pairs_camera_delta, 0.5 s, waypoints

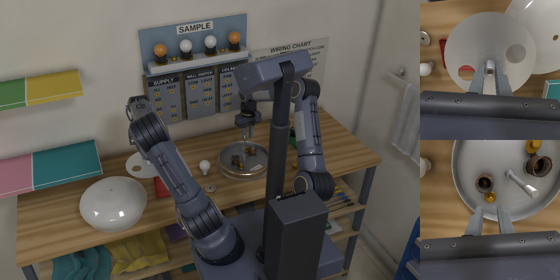R 170 -15 1863, 3 81 59, -90 28 -34, 24. L -239 59 1576, 3 81 58, -99 12 -12, 17. Base. Camera 2042, -3 -81 -58

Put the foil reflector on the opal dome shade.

R: position x=+0 y=+0 z=+0 rotation rx=+0.0 ry=+0.0 rz=+0.0 | L: position x=-106 y=+51 z=-37 rotation rx=+0.0 ry=-0.2 rz=+0.2 grip=-3 | base forward=+0 left=+0 turn_left=+0.0
